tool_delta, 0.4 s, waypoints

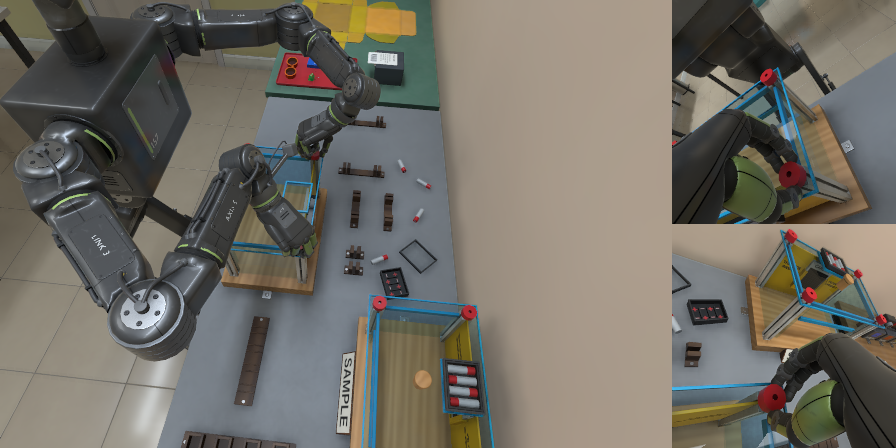R -64 679 389, 0 100 1, 78 1 -63, 15, tips 13 29 124, 23 63 125, 6 56 124, -10 43 56, -22 42 51. L -38 679 669, 0 100 -1, 100 0 2, 19, tips 14 -28 124, 24 -63 125, 6 -62 125, -10 -42 56, -22 -42 51. Base. Camera 892, 2 83 55, 100 -3 0

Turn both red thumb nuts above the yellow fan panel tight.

R506499500499500500486t502503499i500499500m500500500r500499500l501500501 L501500501500500499485t503482494i497511496m500508496r500500500l501501501 B500500500
